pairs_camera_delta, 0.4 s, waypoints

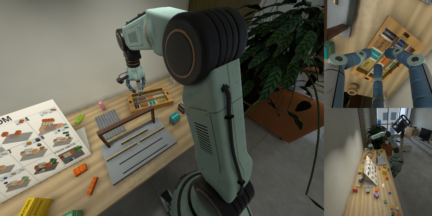R -127 -92 620, -1 67 74, -42 -67 61, 28, tips 0 -22 147, 19 11 147, -19 11 146. Base. Head -34 49. Camera 1529, 0 -66 -75

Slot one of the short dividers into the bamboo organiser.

position x=-29 y=+101 z=-104 rotation rx=+0.1 ry=-3.0 rz=-4.2 thumb thumb_x=+0 thumb_y=+0 thumb_z=+0 index index_x=+0 index_y=+0 index_z=+0 middle middle_x=+0 middle_y=+0 middle_z=+0 | base forward=+0 left=+0 turn_left=+0.0
